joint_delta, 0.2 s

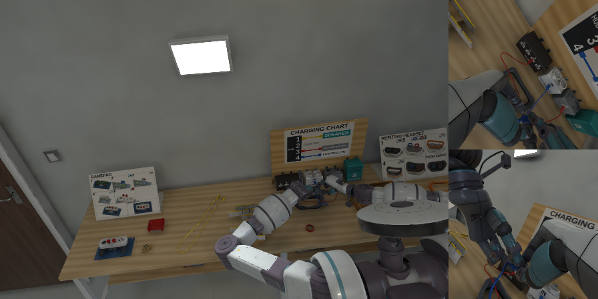R joints 98 51 -87 114 1 -27 84, 779 -24 979, 47 45 -76, 67 38 64, 0, tips 21 46 153, 25 70 155, 9 56 79. L joints 87 43 -64 112 52 -62 145, 773 4 975, 26 -88 -39, -54 -47 70, 11, tips 22 -36 152, 23 -81 154, 9 -54 92. Torso joints 434. Base. Camera -429 481 2186, 82 0 -57, -9 -99 -12

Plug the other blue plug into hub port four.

Rt502513496i502485495m500500500 L498497500500495500504504t500503500i500498500m500500501
